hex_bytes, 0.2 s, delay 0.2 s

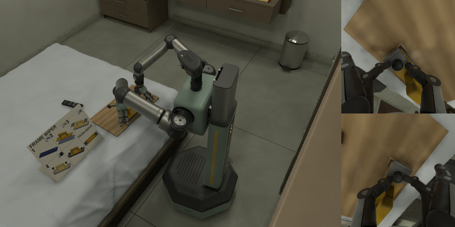R -269 1587 1686, 0 100 0, 100 0 -5, 20, tips 0 -21 144, 23 84 142, 0 17 146, -23 84 142. L -388 1587 1530, 1 100 0, -17 0 99, 30, tips 0 25 145, 23 -100 131, 0 -23 147, -23 -99 132. Base. Camera 1648, -2 72 70, 100 3 0

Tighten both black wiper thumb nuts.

80E7FD800816806AECF838008008008007E580A8008008008007EC80A800800800800800800C04800800800800800800800800800800800800800800800
